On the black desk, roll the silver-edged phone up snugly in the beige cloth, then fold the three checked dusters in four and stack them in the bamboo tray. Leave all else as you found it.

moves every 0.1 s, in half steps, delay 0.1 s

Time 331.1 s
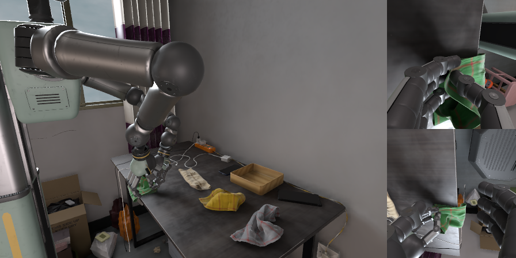C513 R452597434498595533418517446071t500455645i523544647m500544646r477544647e492495354 L445622482464589473421456457000t500506645i523503645m500491649r477502645e419520536

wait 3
L498500502
hold
hold
L496498500
hold
hold
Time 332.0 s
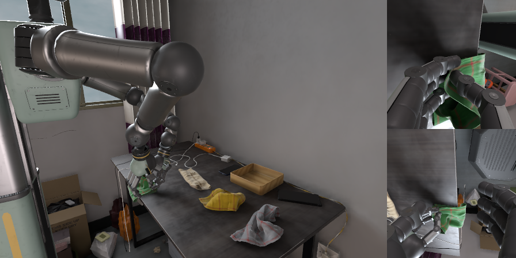C513 R452597434498595533418517446071t500455645i523544647m500544646r477544647e492495354 L445622482464589473421455457000t500506645i523503645m500491649r477502645e418520536

hold
L498502502t500496498i500498501m500508497r500498501
L498504502500502502500t500506500i500487502m500498498r500488502
L500502500t500516500i500480501m500488498r500477502
L502498502t500520500i500477500m500486497r500481500e511490495
L502494504t500517500i500482500m500485499r500482500e510484499
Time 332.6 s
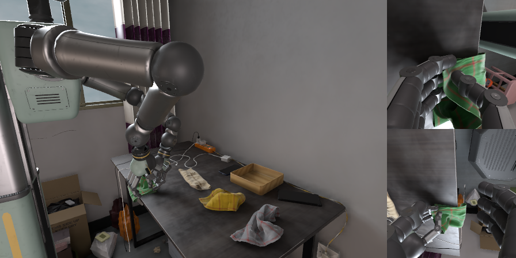C513 R452597434498595533418517446071t500455645i523544647m500544646r477544647e492495354 L445623482463589473421455458010t500514645i523490646m500486647r477489647e420519535

L502494504t500510500m500491500e508484499
L502494502
L502492504
L502488504i500499500
L502486504i500499500
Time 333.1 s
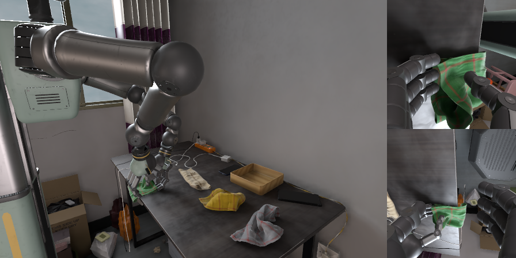C513 R452597434498595533418517446071t500455645i523544647m500544646r477544647e492495354 L446621483463589473421455458034t500527645i523476646m500475647r477475647e421517535

L502484504
L502482504
L500476502
L500470502
L500466502e507472511
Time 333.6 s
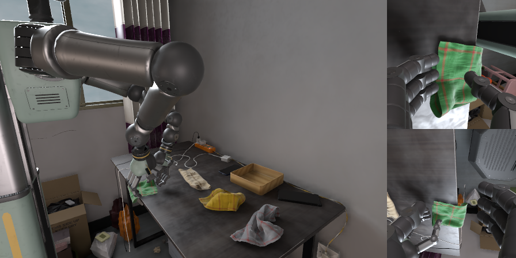C513 R452597434498595533418517446071t500455645i523544647m500544646r477544647e492495354 L447615484463589473421455458034t500527645i523475647m500475647r477475647e421514537

L498464500e511462509
L496462500e509466509
L494464499e501480510
L496478500
L498492500
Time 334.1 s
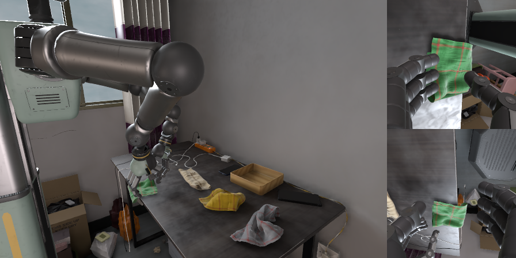C513 R452597434498595533418517446071t500455645i523544647m500544646r477544647e492495354 L447607484463589473421455458034t500527645i523475647m500475647r477475647e421507541

hold
hold
L494498499502504496500
L490496501503510494500
L488494503501518492500
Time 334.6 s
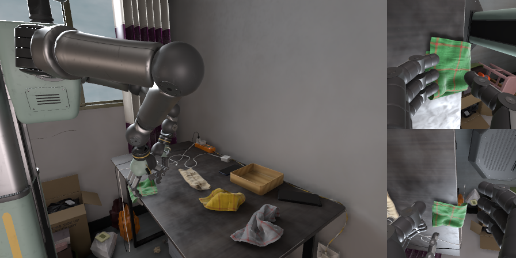C513 R452597434498595533418517446071t500455645i523544647m500544646r477544647e492495354 L446606484464590476419457460034t500527645i523475647m500475647r477475647e421506541

L486494502501522490500
L484492502504526486500e508474503
L481492504506528487500e512464499
L479492504504530486500e508470501
L479492504504530486500e504478502
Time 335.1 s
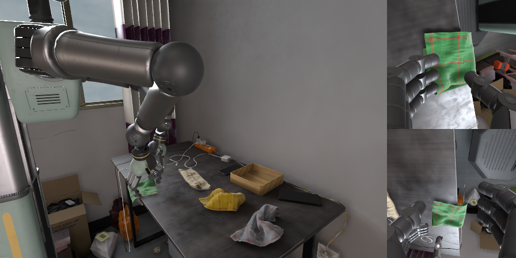C513 R452597434498595533418517446071t500455645i523544647m500544646r477544647e492495354 L442605485470594487407468481034t500527645i523475647m500475647r477475647e423500542

L481492504504530486500
L479492504504530486500
L479492504504530486500
L479492504504530486500
L479492506504530486500
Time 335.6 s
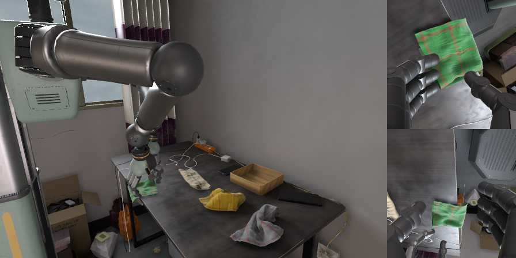C513 R452597434498595533418517446071t500455645i523544647m500544646r477544647e492495354 L437603486480598497402480508034t500527645i523475647m500475647r477475647e422496543

L479492506504530486500
L479492504504530486500
L479492504504530486500
L479492504504528486500e502484502
L481492504504528486500
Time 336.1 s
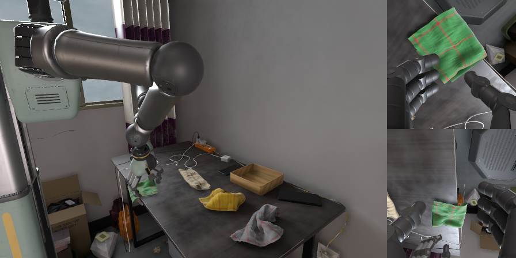C513 R452597434498595533418517446071t500455645i523544647m500544646r477544647e492495354 L432601487495600505407493537034t500527645i523475647m500475647r477475647e422493545

L481494504504528486500
L483494504503526488500e491508507
L486494502503520490500e491512507
L490496501501512494500
L494498501500506496500
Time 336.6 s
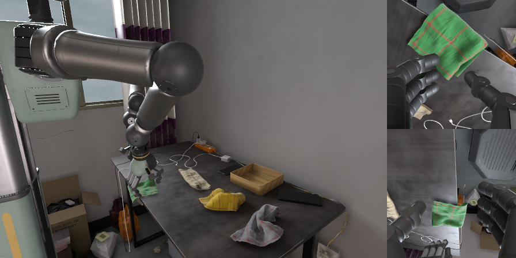C513 R452597434498595533418517446071t500455645i523544647m500544646r477544647e492495354 L430600488504600507415500553034t500527645i523475647m500475647r477475647e421493546

hold
hold
R496498502500500498500t500498500i500502500m500502500r500501500 L495496506502504500500t500501500i500499500m500499500r500499500
R491498505t500495500i500505500m500505500r500505500 L495494511502508500500t500503500i500497500m500497500r500497500
R487500507500500498500t500494500i500506500m500506500r500506500 L494492517500514498500
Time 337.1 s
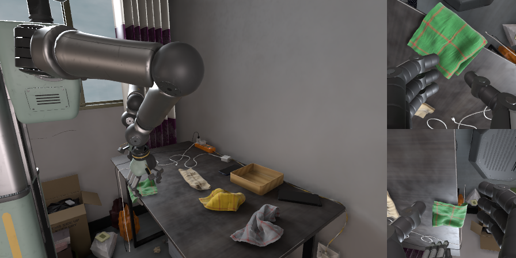C513 R452597434499594533418518446074t500454645i523545647m500545646r477545647e492495355 L429599489505600508418500557036t500528645i523474647m500474647r477474647e420492547

R483500510498500496500 L491488523500518496500
R480500514499500494500 L489484529502524496500
R478500516501500494500t500498500 L490482533503528494500
R474502517501500494500 L490482535503530494500
R472502519499500494500 L488482539505532494500
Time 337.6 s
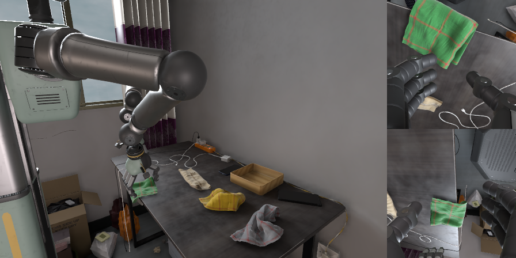C513 R447598438504594533419522446083t500449645i523550647m500549646r477550647e494499365 L427595497511599508433502574040t500530645i523472647m500472647r477472647e412488555

R473504521499500494500 L488482539505534494500e456476535
R475506521499500494500 L490482537503534494500
R475506521501500494500 L490482535503534494500e432492547
R475506521501500494500 L490484533503534494500e423504544
R477506524499500494500 L490484533503534494500e419502539
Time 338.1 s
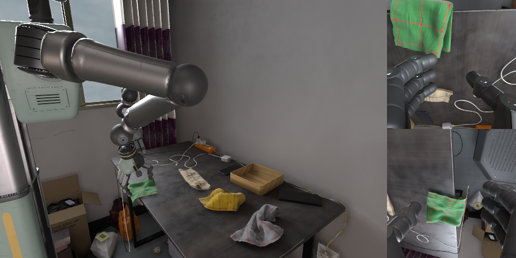C513 R440599444509594532420526446083t500449645i523550647m500550646r477550647e495504382 L425591507519598506460502592040t500530645i523472647m500472647r477472647e396484566

R477508526499500492500 L490486533505534494500e424498536
R479508526499502492500 L490488533505534494500e424492528
R479508526499502494500 L492488531505536494500e419496525
R481510526499500494500 L491490527503534494500e411506522
R481510528499500492500 L493488527503534494500e403514519
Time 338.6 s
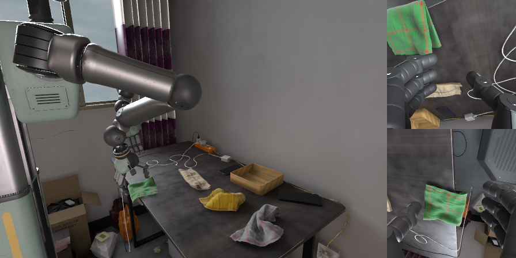C513 R435602452516594531422531446083t500449645i523550647m500550646r477550647e491509403 L422587516526597501495500600040t500530645i523472647m500472647r477472647e373484574

R480512532499500492500 L493490527503534492500e406510513
R480516534499500492500 L493492527501534490500
R480520536499502492500 L495492524501534490500
R478522538501502492500e459508576 L495492524501536492500
R476524537501500492500e455496581 L495494524501536492500
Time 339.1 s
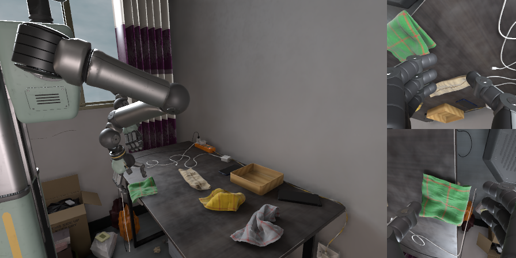C513 R430607462522593530424536446083t500449645i523550647m500550646r477550647e481515423 L421585523532595494524499597040t500530645i523472647m500472647r477472647e349485575

R480524538499500492500e453494575 L495494524501534490500
R478528536499502492500e453506561 L496492522501534490500
R480528534499502492500 L496492522501534492500
R482528530499500492500 L496494520501534492500
R483530528499500492500 L496494518501534490500
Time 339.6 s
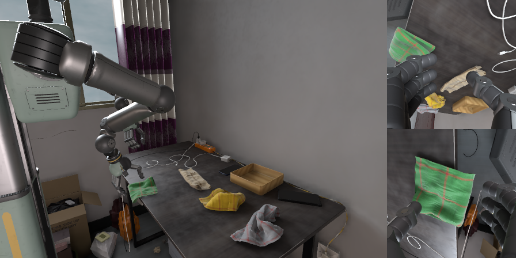C513 R425615472530591529426541446083t500449645i523550647m500550646r477550647e468517438 L420584530536592483553495584040t500530645i523472647m500472647r477472647e334485572

R485528524499500492500 L494494519501534490500
R488526521501500492500 L492494519499532490500
R490526517501502494500e473528505 L492494519493530487500
R492526515500502496500e479540490 L492494519492530485500
R495526511500502496500e484542482 L494494517490528483500
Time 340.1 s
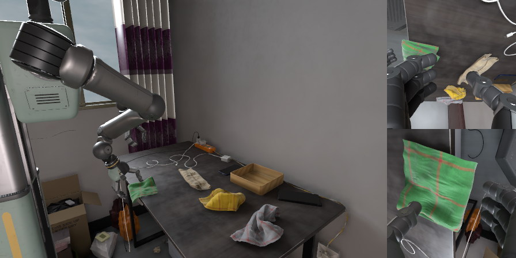C513 R422623478536589528429546447083t500449645i523550647m500550646r477550647e459525441 L418583535539587469575490565040t500530645i523472647m500472647r477472647e325485569

R497526508500502496500e484538480 L494494513490524485500
R501524508e492526483 L493496511491516489500
R505522507500500498500e498518486 L493500509491512491500
R509516505e504510486 L493500505493506493500
R510512503e505506489 L496498504496502496500
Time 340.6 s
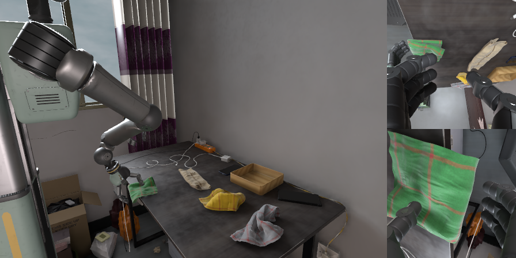C513 R423630481538588528429547447083t500449645i523550647m500550646r477550647e457532436 L417582539542579456583486555040t500530645i523472647m500472647r477472647e322485568

Re505502494 L498498500498500498500
R500500500
hold
R500498498
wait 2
R500498496 L500498496
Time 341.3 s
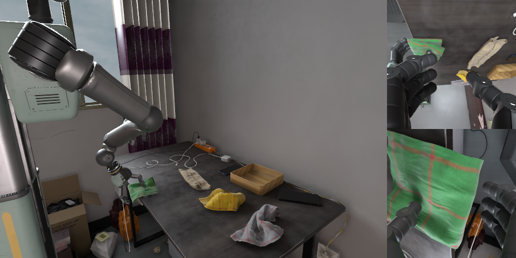C513 R423630481538588528429547447083t500449645i523550647m500550646r477550647e458533435 L417582539543578455583486555040t500530645i523472647m500472647r477472647e321485567

L501498494
R500500496
hold
hold
hold
R498498500e498504496
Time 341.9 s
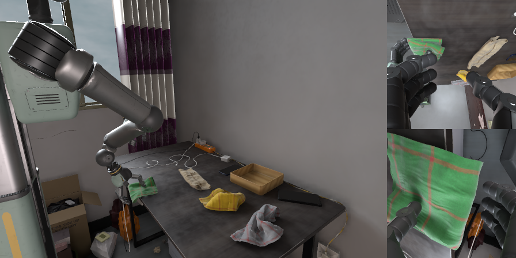C513 R424631481538588528429547447083t500449645i523550647m500550646r477550647e458533435 L417582539543578455583486555040t500530645i523472647m500472647r477472647e321485568

R496498504e497510492
R496498504e495512491
R494500503e495512491
R496498504e495512491
R496498504e495512491
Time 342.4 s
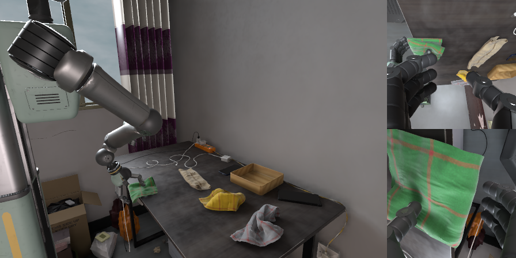C513 R423631482538588528429547447083t500449645i523550647m500550646r477550647e458536433 L417582539543578455583486555040t500530645i523472647m500472647r477472647e321485568

R494498503e495510491
R496498504e495508493
R498496502e498506496
R498492498
hold
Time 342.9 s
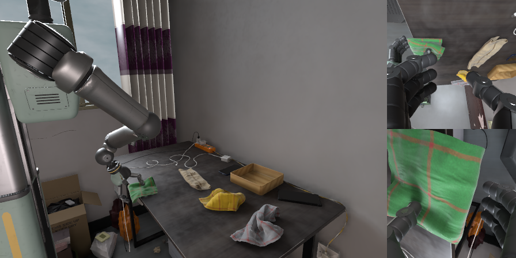C513 R422630483538588528429547447083t500449645i523550647m500550646r477550647e457538431 L417582539543578455583486555040t500530645i523472647m500472647r477472647e321485568

R500496498
hold
hold
R510498501
R520496504
R523494509
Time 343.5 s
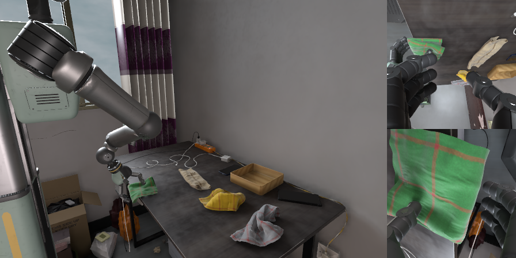C513 R424629484538588528429547447083t500449645i523550647m500550646r477550647e458537431 L417582539543578455583486555040t500530645i523472647m500472647r477472647e321485568

R521492510t500503500i500498500m500498500r500499500
R517492508t500506500i500495500m500495500r500496500
R513490506
R508486503i500495500m500495500r500496500
R502484500i500495500m500495500r500495500
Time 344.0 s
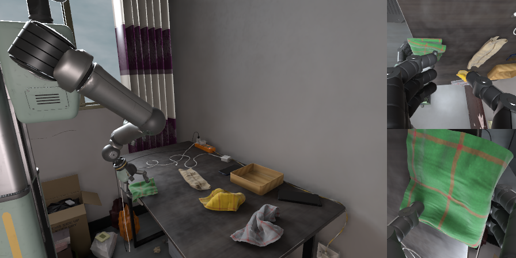C513 R429627487538588528429547447074t500453645i523545647m500545646r477546647e461534431 L417582539543578455583486555040t500530645i523472647m500472647r477472647e321485568

R498484496i500495500m500495500
R496484496t500502500i500495500m500495500r500495500
R494484495t500503500i500495500m500495500r500495500
R494486495t500504500i500495500m500495500r500495500
R494488495t500505500i500495500m500495500r500495500
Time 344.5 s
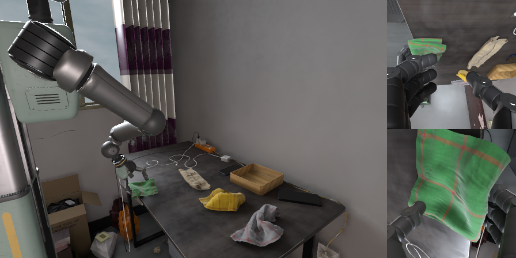C513 R428623486538588528429547447063t500457645i523538647m500537646r477539647e461535430 L417582539543578455583486555040t500530645i523472647m500472647r477472647e321485568

R494488495t500505500i500495500m500495500r500495500
R495488493t500505500i500495500m500495500r500495500
R497490494t500505500i500495500m500495500r500495500
R498494496t500505500i500495500m500495500r500495500
R498496498t500505500i500495500m500495500r500495500
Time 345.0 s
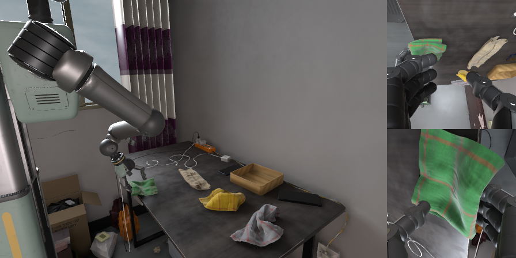C513 R427621485538588528429547447051t500462645i523532647m500531647r477533647e460535430 L417582539543578455583486555040t500530645i523472647m500472647r477472647e321485568

R498498498t500505500i500495500m500495500r500494500
R496500498t500505500i500495500m500495500r500494500
R496502496t500505500i500495500m500495500r500494500
R497502494t500505500i500495500m500495500r500494500
R495502493t500505500i500495500m500495500r500494500
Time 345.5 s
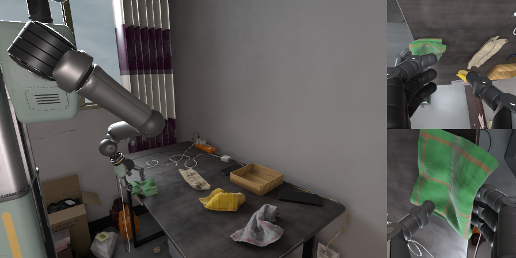C513 R426621485538588528429547447036t500469645i523525647m500524647r477524647e460536430 L417582539543578455583486555040t500530645i523472647m500472647r477472647e321485568

R495502493t500505500i500495500m500495500r500494500
R494500495t500505500i500495500m500495500r500494500
R494500495t500505500i500495500m500495500r500494500
R494502495t500505500i500495500m500495500r500494500
R495502493t500505500i500495500m500495500r500494500
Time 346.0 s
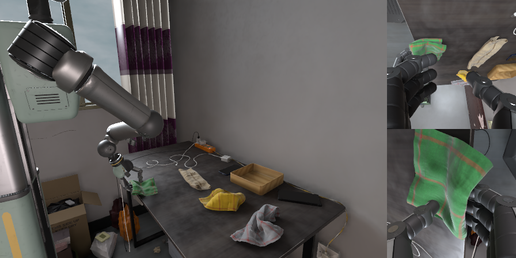C513 R425622484538588528429547447024t500475645i523518647m500517647r477516647e459537430 L417582539543578455583486555040t500530645i523472647m500472647r477472647e321485568

R495502493t500505500i500495500m500495500r500494500
R495502493t500505500i500495500m500495500r500494500
R494502495t500505500i500495500m500495500r500494500
R494500495t500505500i500495500m500495500r500494500
R494500495t500505500i500494500m500495500r500494499
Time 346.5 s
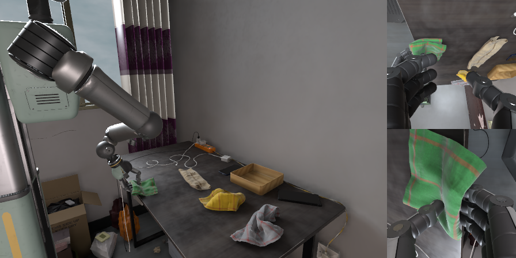C513 R424623483538588528429547447011t500482645i523512647m500510647r477508647e458537430 L417582539543578455583486555040t500530645i523472647m500472647r477472647e321485568

R495502493t500505500i500494500m500495500r500493499
R495502493t500505500i500494500m500495500r500494500
Rt500505500i500494500m500495500
R496500498t500506500i500494500m500494500
Rt500506499i500495499
